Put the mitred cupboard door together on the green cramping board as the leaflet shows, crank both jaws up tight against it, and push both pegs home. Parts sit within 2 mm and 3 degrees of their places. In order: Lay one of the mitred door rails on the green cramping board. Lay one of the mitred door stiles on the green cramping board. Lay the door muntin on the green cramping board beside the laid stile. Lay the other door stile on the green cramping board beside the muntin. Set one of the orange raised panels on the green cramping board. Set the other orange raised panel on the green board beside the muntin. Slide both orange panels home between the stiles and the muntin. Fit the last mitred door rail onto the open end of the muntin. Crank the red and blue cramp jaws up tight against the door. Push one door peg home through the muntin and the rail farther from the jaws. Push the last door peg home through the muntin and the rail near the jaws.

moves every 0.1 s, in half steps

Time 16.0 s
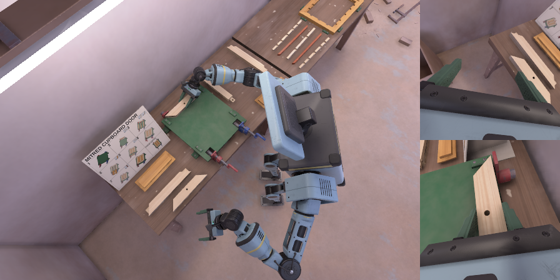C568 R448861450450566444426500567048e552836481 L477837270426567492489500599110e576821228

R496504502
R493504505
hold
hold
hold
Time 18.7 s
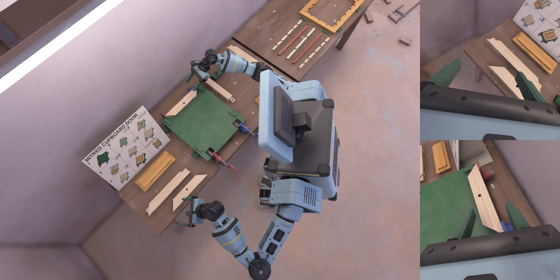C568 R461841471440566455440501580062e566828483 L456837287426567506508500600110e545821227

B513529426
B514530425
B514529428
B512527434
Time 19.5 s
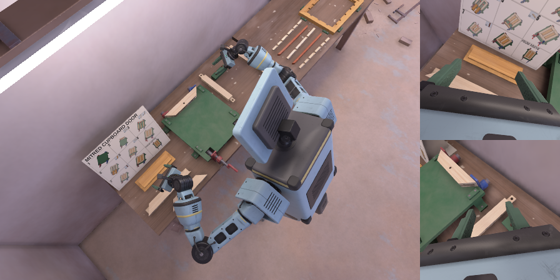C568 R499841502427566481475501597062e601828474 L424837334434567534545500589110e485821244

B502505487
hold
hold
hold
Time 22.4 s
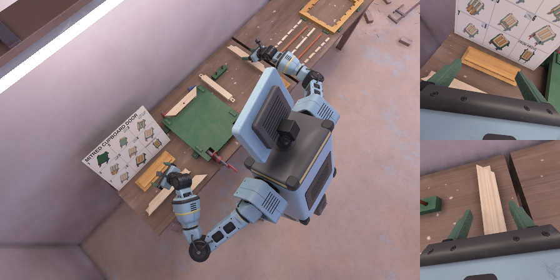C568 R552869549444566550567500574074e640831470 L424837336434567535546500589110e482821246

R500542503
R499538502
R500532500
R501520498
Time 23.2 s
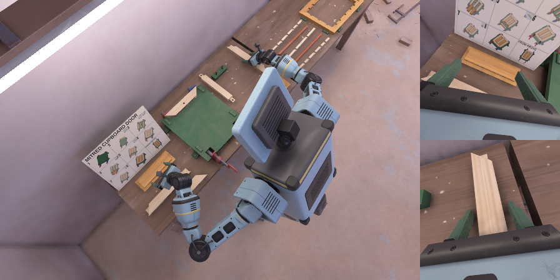C568 R552877549445566551568500574063e638835468 L424837336434567535546500589110e482821246

hold
hold
hold
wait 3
R500476500
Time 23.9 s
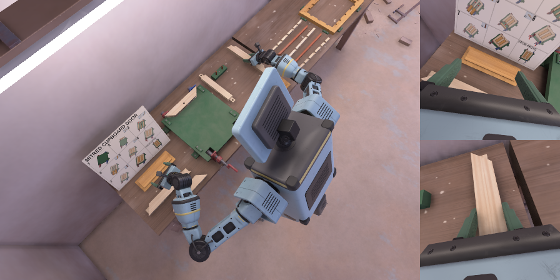C568 R552877549445566551568500574048e638835468 L424837336434567535546500589110e482821246

R500448500
R499412502
R497390498
R493378487
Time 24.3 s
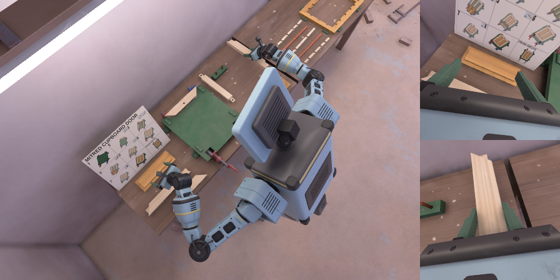C568 R552860549445566551568500574048e640829471 L424837336434567535546500589110e482821246

R482388471
R464418443
R447444416
R439474400
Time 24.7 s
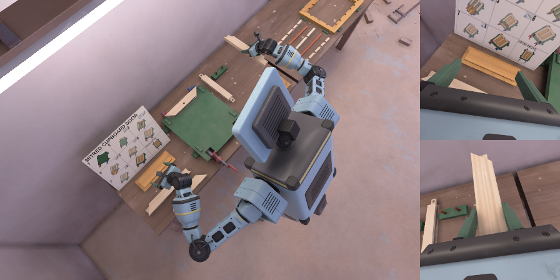C568 R544841537445566551568500574048e640824473 L424837336434567535546500589110e482821246

R437492399
R436500398
R434500396
R433500395
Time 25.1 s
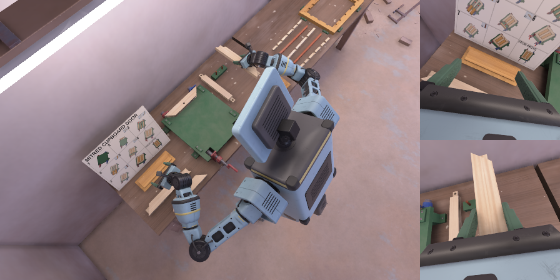C568 R531840515445566551568500574048e632830472 L424837336434567535546500589110e482821246

R433500395
R436500395
R436500395
R436500395
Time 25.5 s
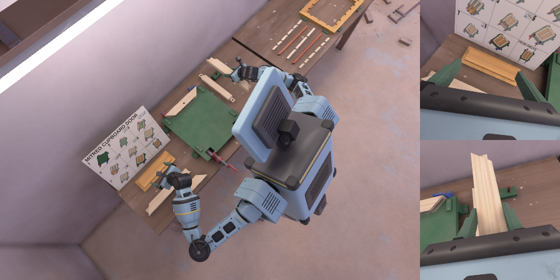C568 R516841492445566551568500574048e616838470 L424837336434567535546500589110e481821246

R434500396
R434500396e416504484
R434498394500498503500e419472499
R436498398e419452505
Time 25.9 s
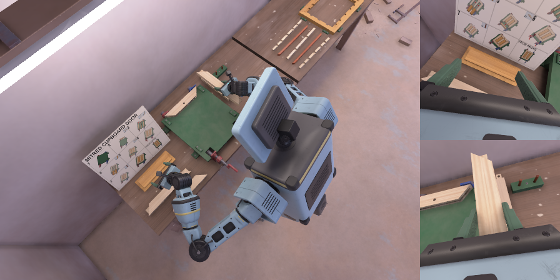C568 R502840468444566551567500574048e597838467 L424837336434567535546500589110e481821246

R436502398e412442498
R437500396e406434489
R436500395498500499500e402430478
R436500398e403426468
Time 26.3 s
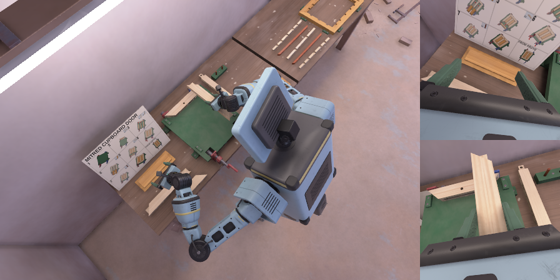C568 R488840446444566551567500574048e577824464 L424836336434567535546500589110e481821246

R437500396e404424457
R436500395e406420445
R436498395e410420430
R436498398e418428419
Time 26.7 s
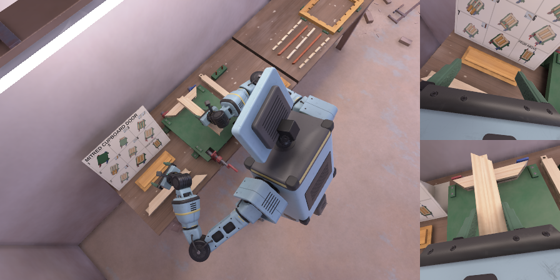C568 R473841423445566551568500574048e556807452 L424837336434567535546500589110e481821246

R439502400e429458413
R451520417
R463538437
R479548465
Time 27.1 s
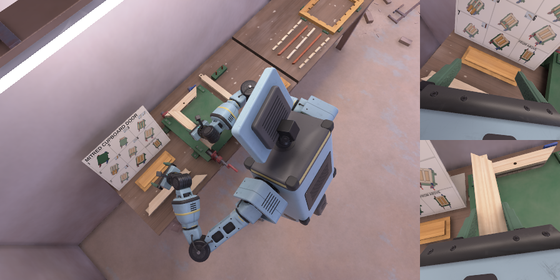C568 R462845405445566551567500574048e544804435 L424837336434567535546500589110e481821246

R493546487
R500528497
hold
R500500500
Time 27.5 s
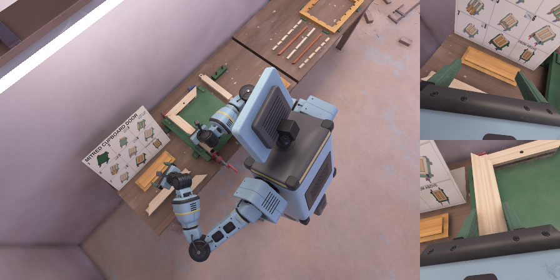C568 R461851403444566550567500574048e543808433 L424837336434567535546500589110e481821246

hold
R500500500
R501510498
R504522495501500498500
R504532495
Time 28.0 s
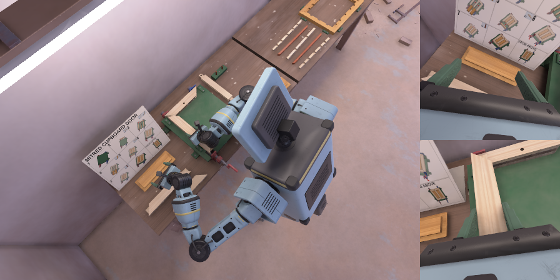C568 R461853403445566550567500574048e543809432 L424837336434567535546500589110e481821246

R501532498498500499500
R500528500
R500522500
R501516498
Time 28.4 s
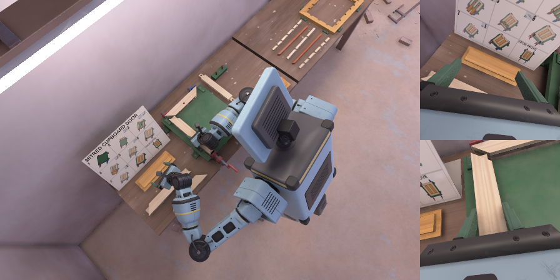C568 R462860402445567550567500574048e543813432 L424837336434567535546500589110e481821246

R500510500
R498506503
R492504507
R488504511
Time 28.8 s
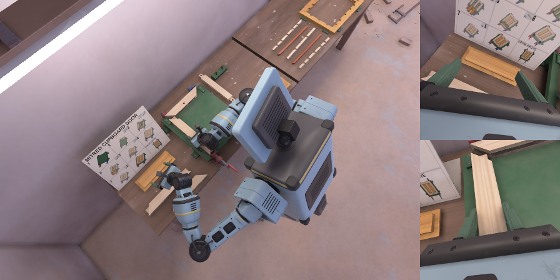C568 R461861403445566550567500574048e544813431 L424836336434567535546500589110e481821246

R485504516
R479504519
R478504521
R481504518
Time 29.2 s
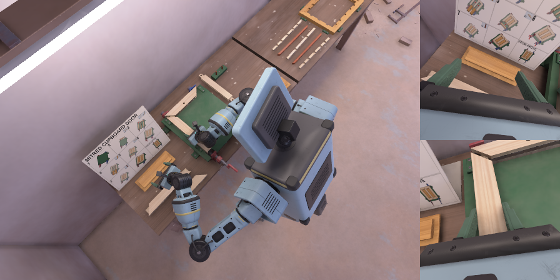C568 R457861406445567550567500574048e543813431 L424837336434567535546500589110e481821246

R483502515
R487502513
R490502510
hold
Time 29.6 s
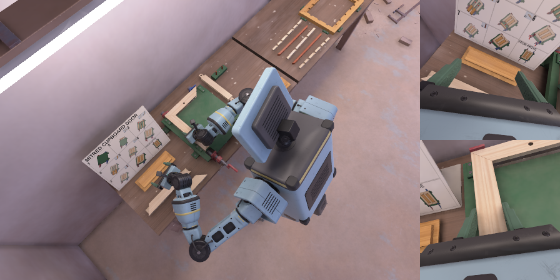C568 R455861408445567550567500574048e543813431 L424837336434567535546500589110e481821246

hold
hold
R498502503500500500514
R499502502
R499500502
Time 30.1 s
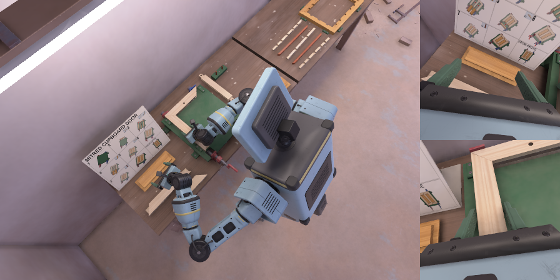C568 R455861409445567550567500574061e543813431 L424837336434567535546500589110e481821246

R501494498
R501472498
R502450501
R507424513
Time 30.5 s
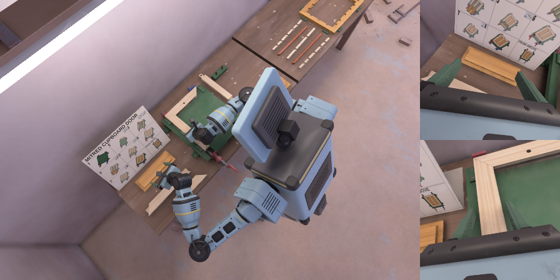C568 R455856409445567550567500574062e543810432 L424836336434567535546500589110e481821246

R516412531501500498504
R533432565e530456562
R548466590498502499500e551472584
R556488606
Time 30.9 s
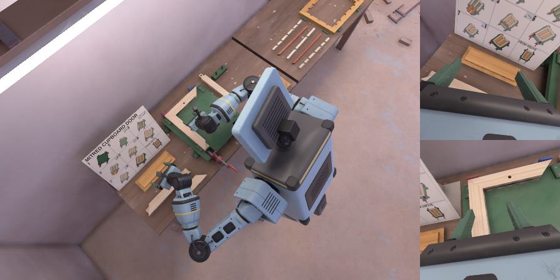C568 R461841421445567550567500574066e550801445 L424836336434567535546500589110e482821246

R556498606
R555498608
R554500605
R558502607e583494566
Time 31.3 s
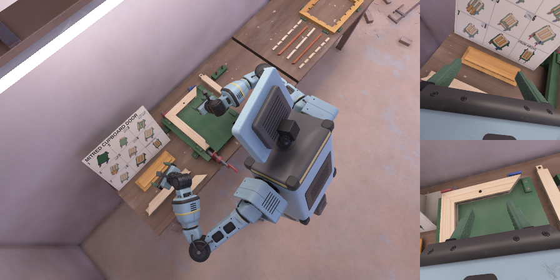C568 R474841445445567550567500574066e566801463 L424837336434567535546500589110e482821246

R556502606e586492559
R556500606498500499500e588496550
R556500606e589496543
R556506606e587498536
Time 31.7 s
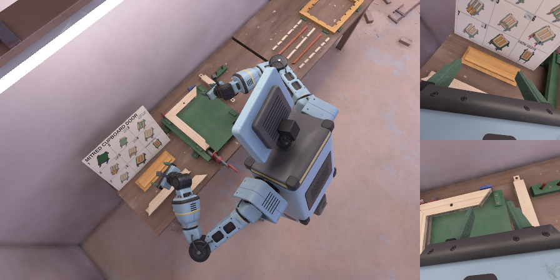C568 R486841468445567550567500574066e586800474 L424836336434567535546500589110e482821246

R553510604e580502528
R546526590e569510519
R539548572e552518511
R527566550e532526505
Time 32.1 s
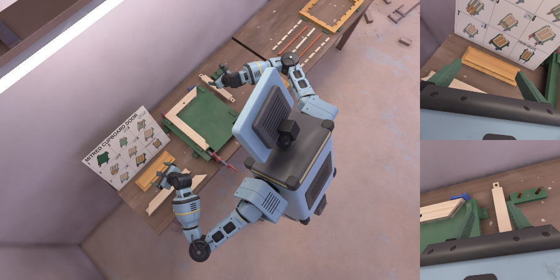C568 R496847488446568550567500574066e601802479 L424836336434567535546500589110e482821246

R516576531e513532500
R509570515
R502552504
R500528500
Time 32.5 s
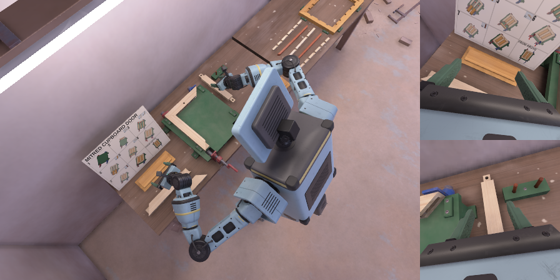C568 R499862492446568550568500574066e603808479 L424836336434567535546500589110e481821246

hold
hold
R500500500
R500504500
R498520499499502502500
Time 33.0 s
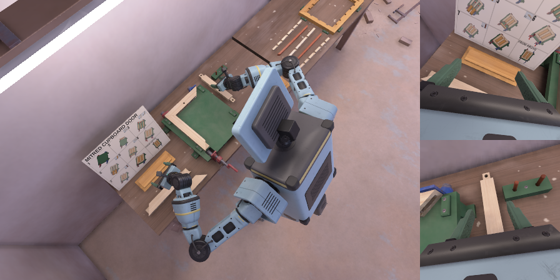C568 R499863492446567550567500574066e603809478 L424837336434567535546500589110e481821246

R497538500
R497548500
R499546502
R500542500e491514495
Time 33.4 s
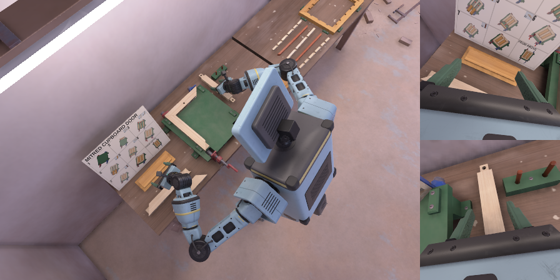C568 R498871492446567550568501573066e602814477 L424837336434567535546500589110e481821246

R501534498
R500520500
R500508500498500499500
hold
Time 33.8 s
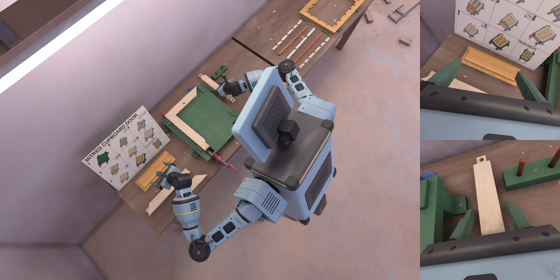C568 R498877492446568550568501573066e601815477 L424837336434567535546500589110e481821246

R500498500500500500462
hold
hold
hold
